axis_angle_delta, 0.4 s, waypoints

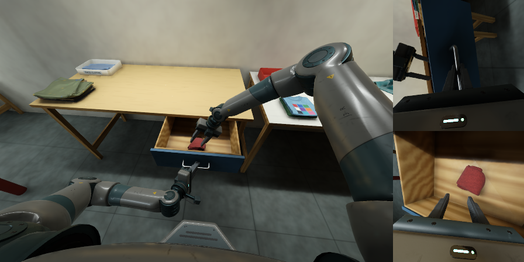R 598 45 734, 0 43 -90, -1 -90 -43, 57. L 467 35 697, 84 -32 -44, -46 0 -89, 12. Base. Head 5 48. Camera 134 7 1353, 66 6 -75, 9 -100 0

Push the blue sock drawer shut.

right position: -0.6 -0.9 3.4; rotation: -1.00 -0.06 0.00 3.5; gripper: 8.9
left position: -0.2 0.1 0.0; rotation: 0.80 0.50 -0.32 0.1; gripper: 0.0
base: 0.0 0.0 0.0
